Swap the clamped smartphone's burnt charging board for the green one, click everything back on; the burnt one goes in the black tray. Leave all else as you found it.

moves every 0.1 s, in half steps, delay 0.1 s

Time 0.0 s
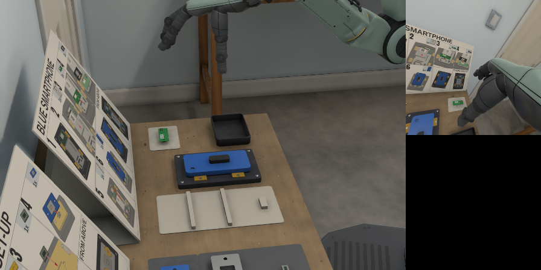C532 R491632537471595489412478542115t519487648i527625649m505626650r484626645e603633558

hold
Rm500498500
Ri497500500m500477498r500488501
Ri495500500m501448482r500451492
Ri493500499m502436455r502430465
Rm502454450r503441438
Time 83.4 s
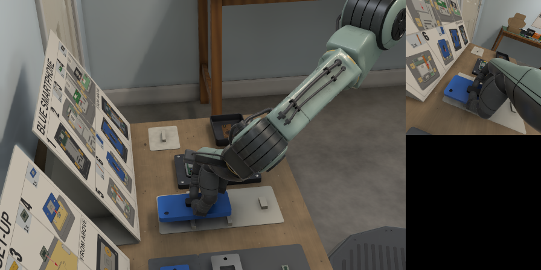C532 R491681472466594497491500600005t522538628i524570631m508554576r487552568e574599502

R502486506
R507486520
R511494538t501507498i502493496
R515498555t501508497i502492495
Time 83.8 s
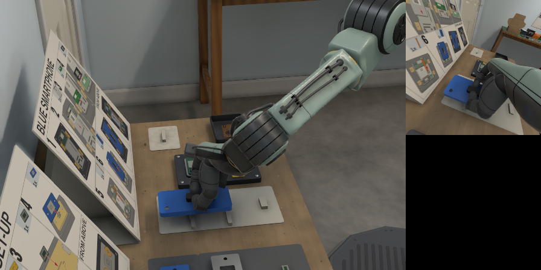C532 R492678474466594497491500600005t522538628i524570631m508554576r487552568e576604505

R518500568500498500500t501510496i502490494
R522502578t501511495i502489493
R525502589t501513495i502487493
R526500593501500502500t502514494i503486492
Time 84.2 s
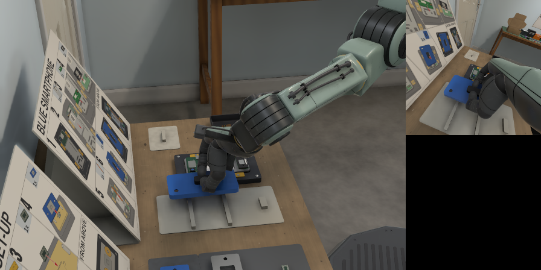C532 R496678488466594496490501599004t522538628i525570631m508554576r487552568e585617518

R525500589501498502500i502486492
R521506574
R514512551
R509514529t502512494i503487492
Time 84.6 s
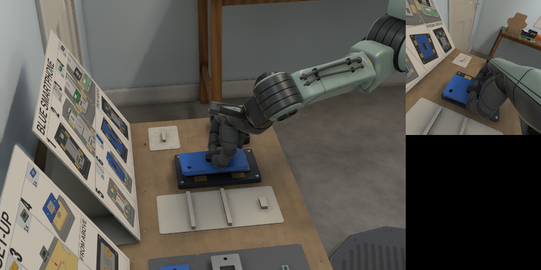C532 R502678507466594495488501599004t522538628i524570631m508554576r487552568e596626532

R503514513t501507497i502492495r500500499
R500510503t501505498i501493496
hold
hold
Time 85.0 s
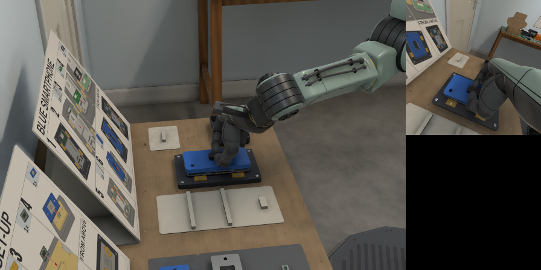C532 R503681511466594496489500599004t522538628i524570631m508554576r487552567e598627535

hold
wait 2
R500502500
R500506500500498500500
R500506500
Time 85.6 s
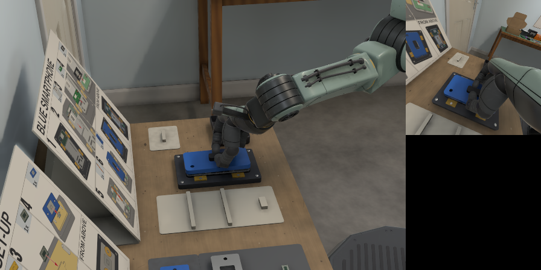C532 R503681510466594496489500599005t523538628i524570631m508554576r487552567e598627535

R501506502
R500506500
R500504500500502500500
R500504500500506500500t501507498r500500501
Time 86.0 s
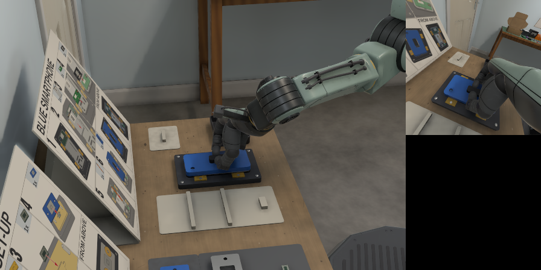C532 R503683511466594496488500599005t523538628i524570631m508554576r487552567e598627535

R500504500500510500500t500506498
R500504500500512500500t501508497i502492496
R502504499500512500500t501509497i502491495
R502504499500510500500t502511496i502490494
